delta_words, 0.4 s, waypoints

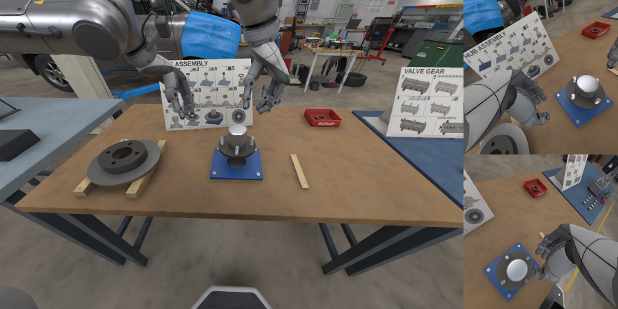R 60 181 396, -33 94 -3, 91 33 27, 27, tips 15 29 134, 25 73 135, 7 72 135, -11 44 72. L -132 205 408, 21 95 -22, -15 -19 -97, 26, tips 15 -29 134, 25 -72 135, 7 -72 135, -11 -43 71. Base. Camera 414, 0 67 74, 100 0 0

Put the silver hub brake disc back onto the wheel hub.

R left 93 down 1 near 1 tipnear 2 cw 6 tipleft 11 open 1t500500500i500500501m500500500r500500500 L left 102 down 1 near 1 tipnear 11 ccw 23 tipright 5 open 1t500500500i500499500m500499500r501499500 B500500500
